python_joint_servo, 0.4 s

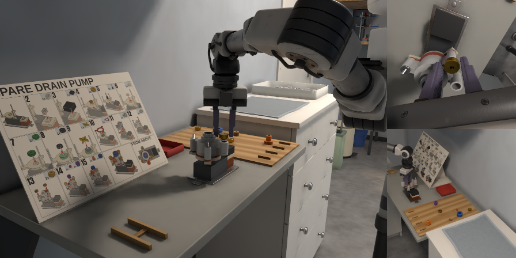R joints -69 115 77 131 63 84 -168, 580 -14 122, 0 1 -100, -97 -25 0, 28. Torso joints 613. Base. Camera 419 858 363, 26 -93 -26, -96 -27 1
arm.servo_j([-1.201, 2.002, 1.344, 2.278, 1.103, 1.463, -2.926])
arm.gripper.move(0.028)
torso.move(0.613)
base.move(0.000, 0.000, 0.000)

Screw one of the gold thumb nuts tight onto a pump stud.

arm.servo_j([-1.198, 1.991, 1.341, 2.277, 1.109, 1.473, -2.873])
arm.gripper.move(0.013)
